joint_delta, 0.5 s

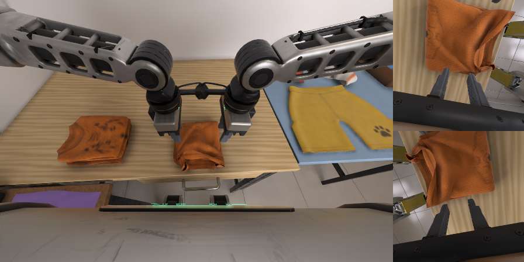R joints 100 36 -105 128 91 -73 0, 315 -79 896, 0 9 -100, 100 1 0, 37. L joints 97 31 -102 125 90 -75 4, 314 57 895, 0 -9 -100, -100 -1 0, 35. Torso joints 374. Base. Head 0 58. Camera 109 0 1232, 53 0 -85, 0 -100 0

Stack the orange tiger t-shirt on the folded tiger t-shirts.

R480483519338554477350505 L484494517347548480349505 B500500500 E500499
